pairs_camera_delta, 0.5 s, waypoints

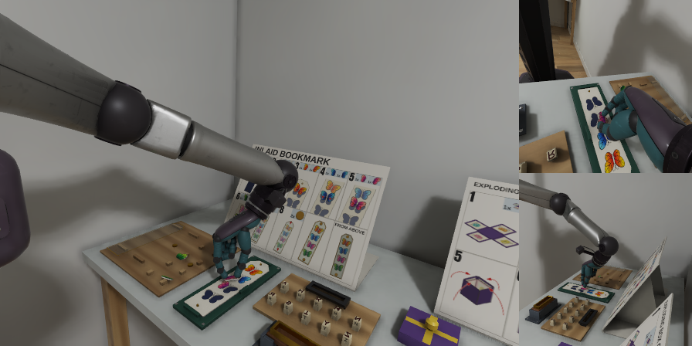R -61 216 636, 0 100 3, -99 1 -12, 4, tips 15 34 124, 15 62 126, 7 44 67, -10 41 59, -22 41 54. Base. Camera 423, 4 -96 -26

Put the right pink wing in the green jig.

position x=+0 y=+18 z=-9 rotation rx=-0.7 ry=-11.2 rz=-2.0 grip=-4 thumb thumb_x=+0 thumb_y=+5 thumb_z=-1 index index_x=+1 index_y=-5 index_z=-1 middle middle_x=+0 middle_y=+0 middle_z=+0 ring ring_x=+0 ring_y=+0 ring_z=+0 little little_x=+1 little_y=-1 little_z=+1 | base forward=+0 left=+0 turn_left=+0.0
